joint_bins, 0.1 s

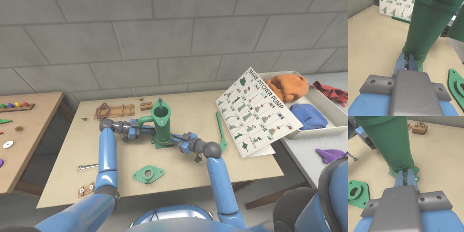R joints -5 -13 125 39 -63 -42, 478 -53 74, 62 62 -48, 71 -71 0, 12. L joints 7 17 85 71 -99 -81, 540 58 73, 2 -94 -34, -100 -2 0, 12. Torso joints 515. Base. Camera 106 -9 716, 63 -7 -78, -11 -99 0

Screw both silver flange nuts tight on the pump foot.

128 128 128 128 128 128 74 128 128 128 128 128 128 73 128 128 128 128
